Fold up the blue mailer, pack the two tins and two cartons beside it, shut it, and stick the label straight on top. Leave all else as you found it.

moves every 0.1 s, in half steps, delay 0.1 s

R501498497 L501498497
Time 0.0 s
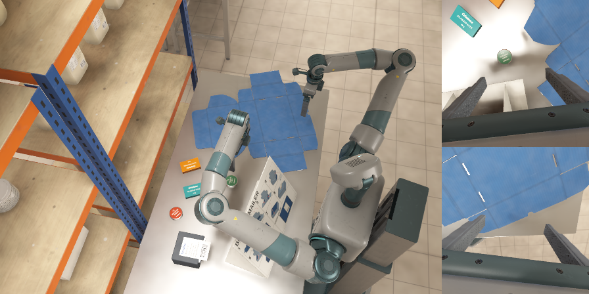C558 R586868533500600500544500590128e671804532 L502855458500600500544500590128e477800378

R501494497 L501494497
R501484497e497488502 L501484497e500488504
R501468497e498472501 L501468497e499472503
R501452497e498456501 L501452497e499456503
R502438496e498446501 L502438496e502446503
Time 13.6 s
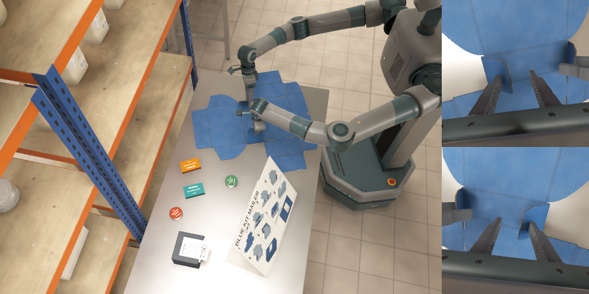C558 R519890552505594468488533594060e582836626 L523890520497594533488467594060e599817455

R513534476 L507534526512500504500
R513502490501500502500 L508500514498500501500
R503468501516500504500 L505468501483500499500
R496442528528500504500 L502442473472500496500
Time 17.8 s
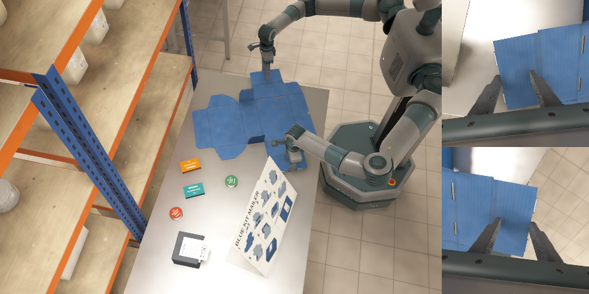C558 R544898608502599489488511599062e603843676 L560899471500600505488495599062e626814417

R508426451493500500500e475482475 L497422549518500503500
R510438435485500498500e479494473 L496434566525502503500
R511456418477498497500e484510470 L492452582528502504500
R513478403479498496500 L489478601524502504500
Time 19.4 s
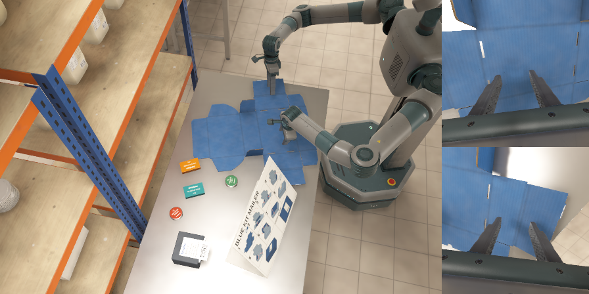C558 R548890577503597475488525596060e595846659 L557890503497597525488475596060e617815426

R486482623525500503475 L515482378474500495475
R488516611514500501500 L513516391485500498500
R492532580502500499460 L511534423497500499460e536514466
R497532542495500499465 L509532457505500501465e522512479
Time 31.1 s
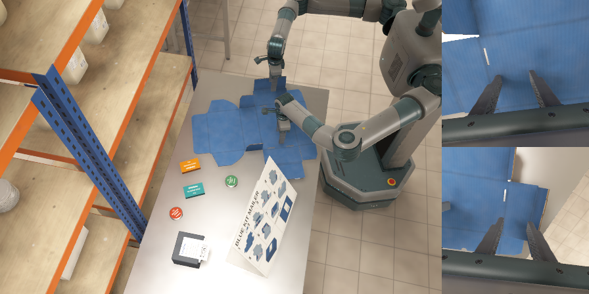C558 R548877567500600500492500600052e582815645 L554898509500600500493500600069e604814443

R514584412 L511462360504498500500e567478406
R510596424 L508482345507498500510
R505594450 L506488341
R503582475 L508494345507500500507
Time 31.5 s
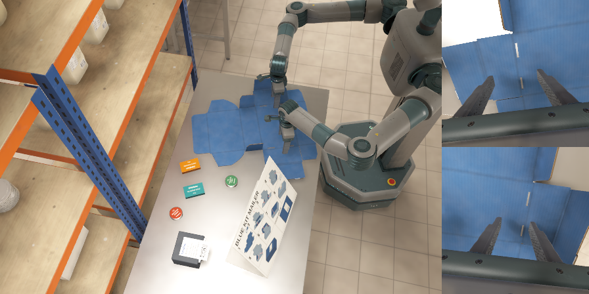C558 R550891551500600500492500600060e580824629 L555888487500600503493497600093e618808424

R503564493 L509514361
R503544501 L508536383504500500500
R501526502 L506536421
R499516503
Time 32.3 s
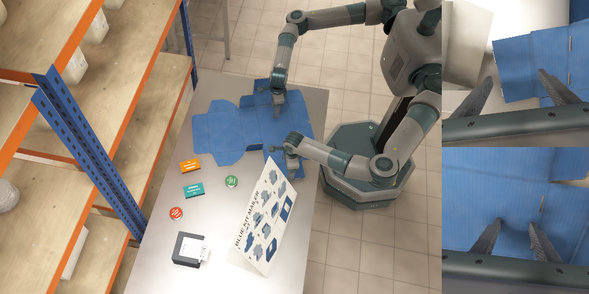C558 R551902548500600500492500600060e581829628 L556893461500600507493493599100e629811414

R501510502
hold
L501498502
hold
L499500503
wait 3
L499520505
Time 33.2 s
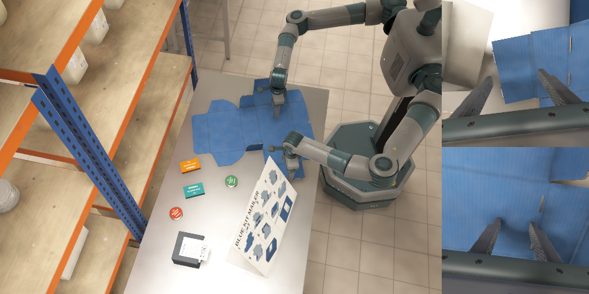C558 R551902548500600500492500600060e581829628 L556893461500600507493493599100e629812414

L499540510
L499550514
L500544516e488514512
L499526517e487510513
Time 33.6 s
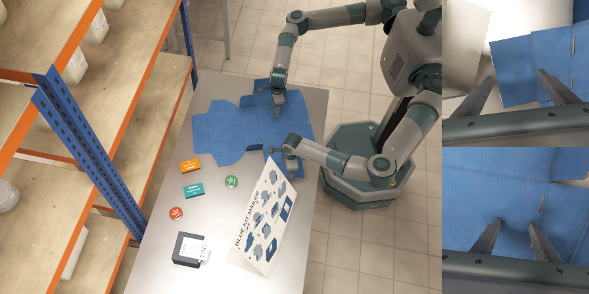C558 R551902548500600500492500600060e581829628 L556898462500600507493493599100e628814415

L499510517e488504512
L500490516501500502500e493500507
L499474514503500501500e498492501
L500456519507500500500e502484496
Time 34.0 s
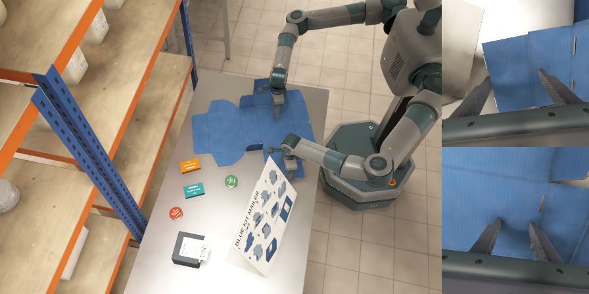C558 R551902548500600500492500600060e581828628 L556901464500600507493493599100e627815417

L500442526512500500500
R501510502 L498430539514500501500
L498426550517500501477
L497436553520500502500
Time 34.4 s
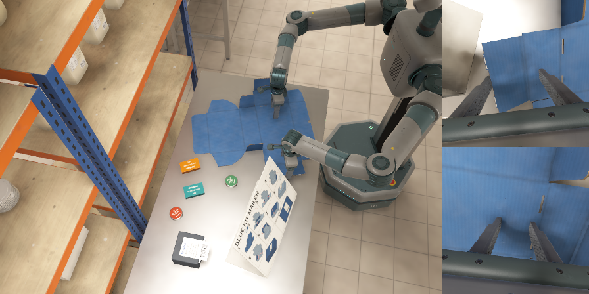C558 R551902548500600500492500600060e581829628 L555894467500599511492489599101e627812416

L498454555520500502474
L496478563
L495498576
L495516588
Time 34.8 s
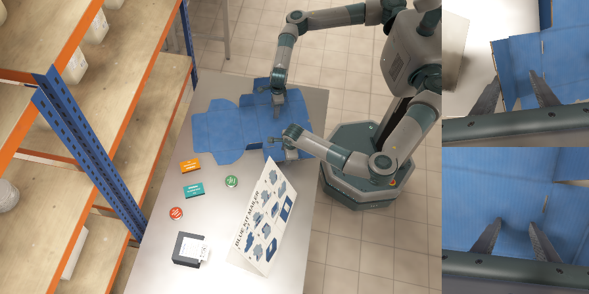C558 R551902548500600500492500600060e581829628 L555885475498598520492480598060e627810416

L496528589
L496538582497500499500
L497546568490500499500
L498554550485500498500e452514555
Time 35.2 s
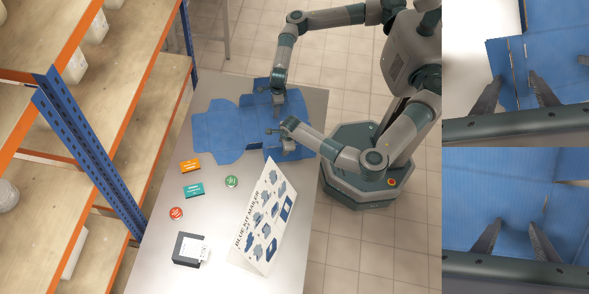C558 R551902548500600500492500600060e581829628 L554889488498598521492479598060e621812422

L499554533486500499500e463510543
L501516513507500500500e499512503
L502468492530500503500e541510456
L503434458525500503500e550488444
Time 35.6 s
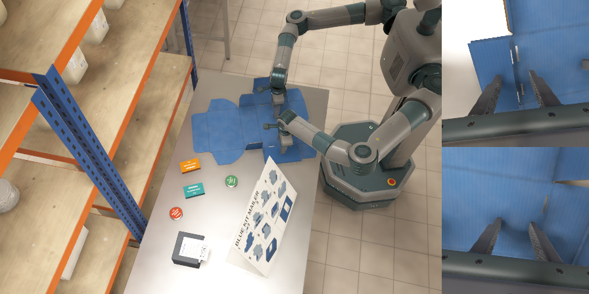C558 R551902548500600500492500600060e581828628 L553897495499599514492486599060e615814428

L507430430504500502500
L509452399481500500500
L509480380475500497475
L509514392485500498500
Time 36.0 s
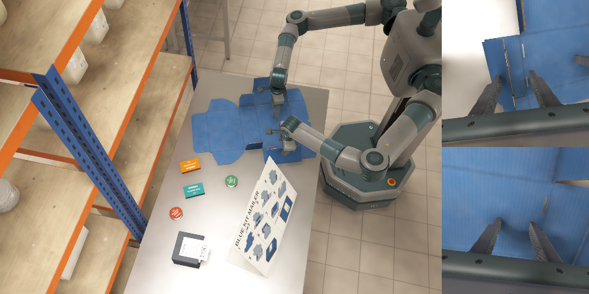C558 R551902548500600500492500600060e581829628 L554886483498598519492481598060e624810419

L506534421497500499460
L506532459504500500465
L502520485
hold
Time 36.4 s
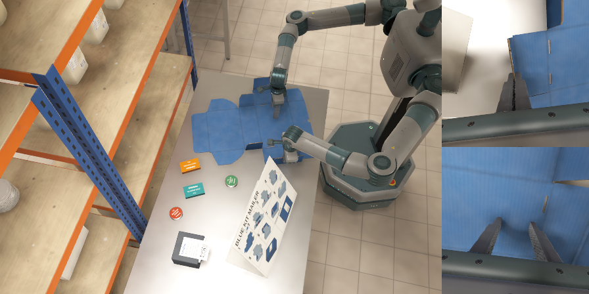C558 R551902548500600500492500600060e581829628 L555889471499598517492483598002e628811415

L503510493495500499500
L502490499487500498500
L501468506477500497500
L500446519465500496500
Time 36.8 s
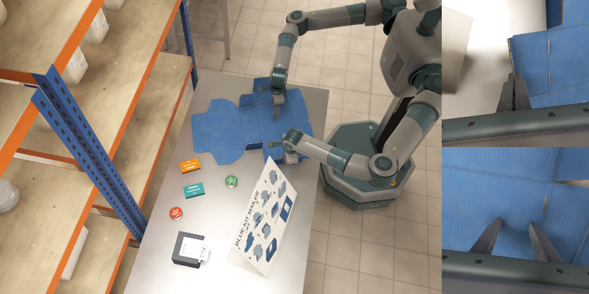C558 R551902548500600500492500600060e581829628 L555890471498598519492481598002e628812415

L499428536456500497500
L499428548456502497500
L497436553460502496500
L498454543473502498500
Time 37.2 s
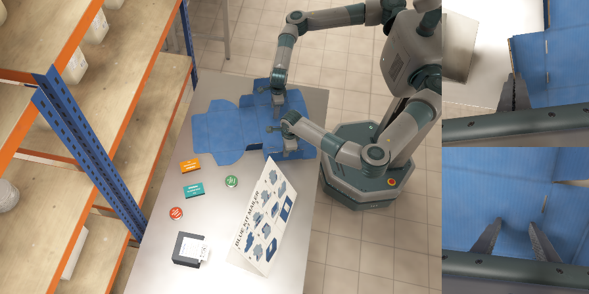C558 R550902548500600500492500600060e581829627 L555879476501600494492506599002e617802426

R504504507 L500476526487500498540
R515470509 L502506492512500500540e513508483
R534434514498500501500 L510532466532500502540
R570420523496500500500 L537550454532500502518
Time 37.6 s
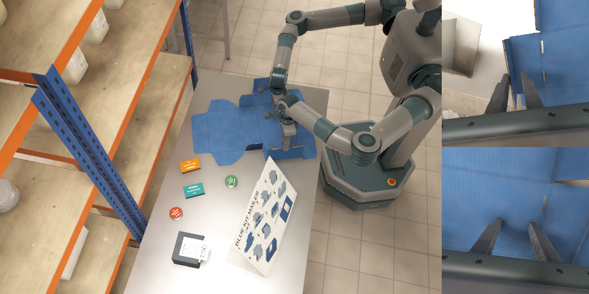C558 R551901549500600500492500600060e581827629 L554876479501599488492512599042e616801427

R606434531495500499500 L570556462520500502510
R628458541495500499500 L597548478
R630472552493500497500 L609536494
R607488575493500497500 L615530507e554512453
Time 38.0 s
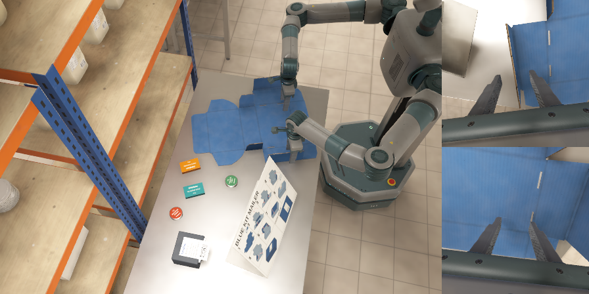C558 R565891553499600497492503600060e582824638 L563884473500600499492501600060e625805417

R575504600 L613526516503500501500e548512464
R536520624 L593534541507500500500e529516478
R508530629499500498500 L566540563512500500500
R496526596 L538534559511500498500
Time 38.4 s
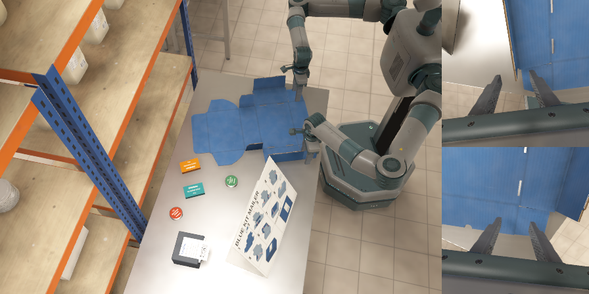C558 R579890567500600494492506600060e587825655 L580889475499600501492499600060e634807410

R496514554
hold
hold
hold
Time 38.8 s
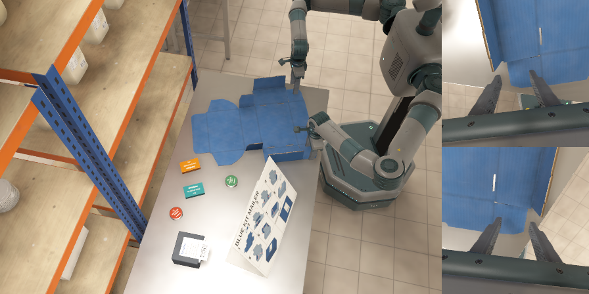C558 R578894579500600494492506600060e592827666 L585894483500600505492495600060e633810411

hold
hold
R499522503 L502522511501500502500
R499542503 L503544517
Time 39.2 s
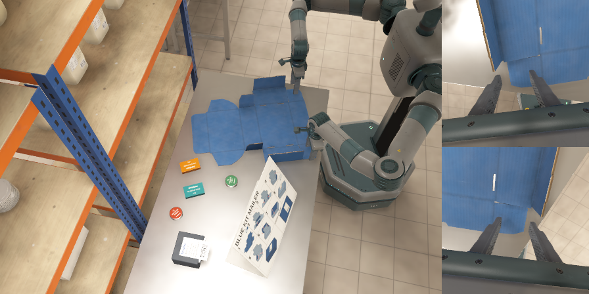C558 R578894579500600494492506600060e592827666 L585894482500600505492495600060e633810411

R500556500 L505556520
R500550496 L502548518
R502532487 L502532518
R503512482 L501512521
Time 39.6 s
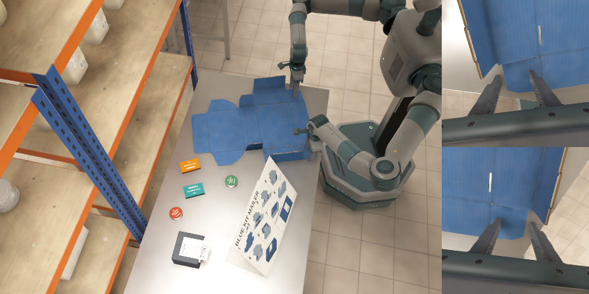C558 R577902578501600494492506600060e593831665 L585902485500600506492494600060e631815413

R503492482 L501494521
R504478484497498499500 L500478519504500500500
R502456487493498500500 L500458516507500500500
R505436481490498499500 L501438521510500501500
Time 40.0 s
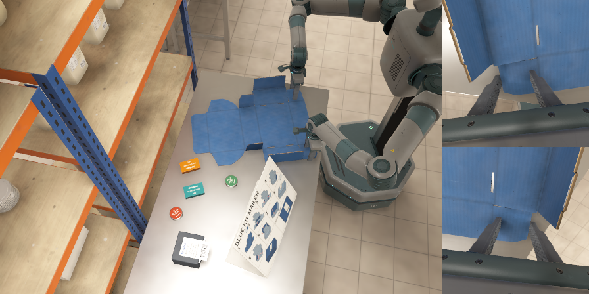C558 R577902577501600496492504600061e592831663 L585902487500600505492495600062e630815414

R506424468486500499500 L502426534515502502500
R508426455481500500500 L500424547520502502500e500472500
R507438439476500498500 L496438563524500502500
R508456425470500497500 L494454579529500501500
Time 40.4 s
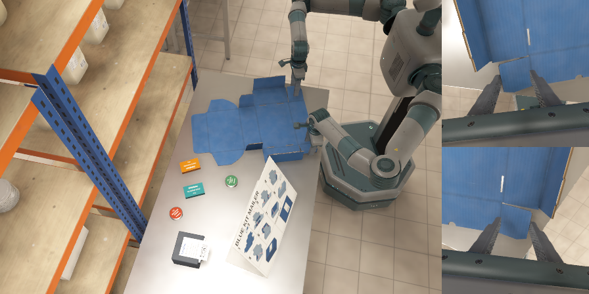C558 R578891574501600491492509599061e591826664 L585891490499600510492490599062e631811413

R509474408470500497500 L493472593527500502500
R510484400474500500500 L494484602525500503500
R511500399476500498500 L495500604523500503500
R509516408476500498500 L497516595524500502500e469530530
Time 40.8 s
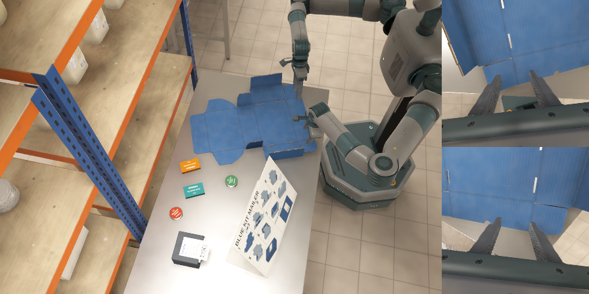C558 R579886558502597475492525596060e589829658 L583886506498597525492475596060e626812416

R508536425478500499500 L496536575522500501500
R506550445483500499500 L498550558518500503500
R506556464486500499500 L500556538515500502500
R504548479 L500548523
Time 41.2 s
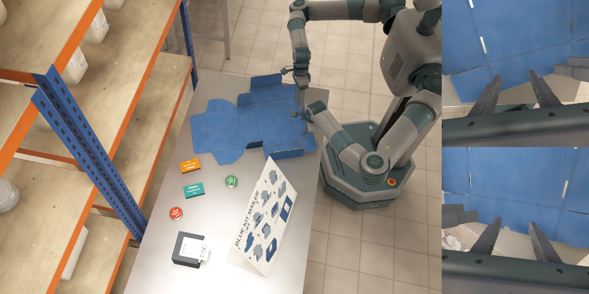C558 R580892546503593464492536593060e589837653 L582892518497593536492464593060e624818419

R502510492503500501500 L500510512498500501500
R502468503518500503500 L502468499481500500500
R500438531528500504500 L504438472471500499500
R499436559535500504500 L507436442464500499500
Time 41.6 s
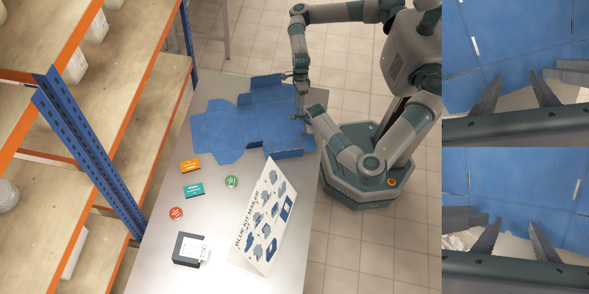C558 R580894544503593465492535593060e589838652 L582894520497593536493464593060e622819421

R494456590534500502500 L510456412466500498500
R494482605532500502475 L512482397467500496475e514458484
R494512597524500502500 L510512405475500497500
R497530577517500501460 L508530425483500499460
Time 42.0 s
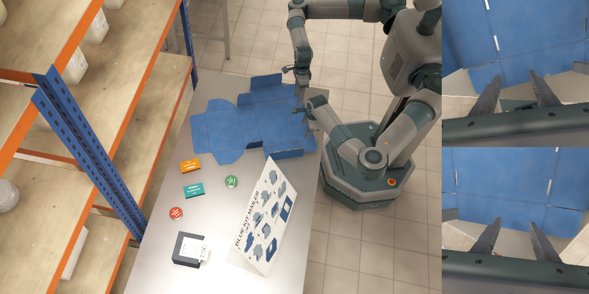C558 R579886558501599484492516598037e586826654 L583887506498599516492484598038e623809419

R499530548509500499465 L505530455492500498465
hold
hold
R499498503501500497500 L502498499498500497500
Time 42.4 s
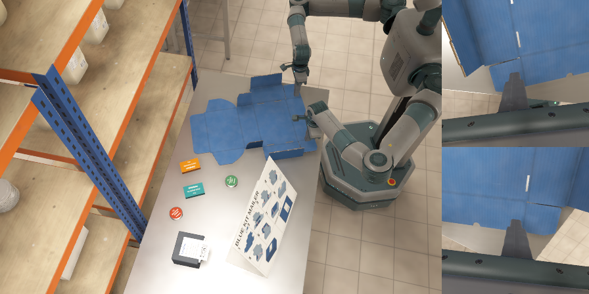C558 R578891566501599490492510599000e588827657 L584891498499599511492489599000e625810417

R491492501503500477500 L493492500500500477500
R478486499504500453500 L480486498503500451500
R468484498505500431500 L467484499505500431500
R463484497506500421500 L462484500507500423500
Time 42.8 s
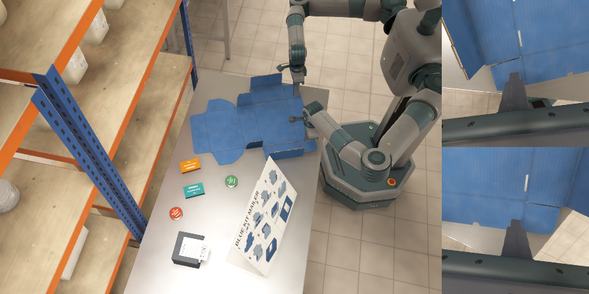C558 R576890566516598492493510599000e586827652 L582890497515598511490490599000e619810423

R465486496504500422500 L463486501507500423500
R469488495505500427500e473506387 L468488501506500429500
R477492497504500441500e477494397 L475490501505500443500
R485494498502500461500e483486422 L485494502504500460500
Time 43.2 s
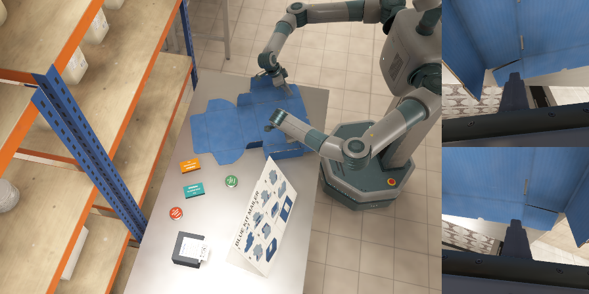C558 R571888565553585494497509600000e583829640 L576888497551585515486491599000e609814436

R487488501502500485530e490476457 L488488500501500483530
R485474502500500504500e491452489 L489476497499500503500
R483450506498500524532e493430523 L484450493497500523529
R482424509497500542500e500414554 L484424489494500541500
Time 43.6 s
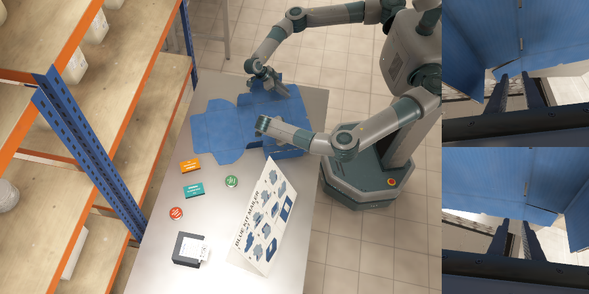C558 R568887565566575495498508600030e580825631 L573887497564575517485491598030e604817445

R495414489505514546504e504410556 L471428494489486544511
R520424453517540543500 L450460510481460538500
R544444415528564534503e500450507 L426504521476434526511e496478505
R554456392534578529500e491426451 L410528529474418518500
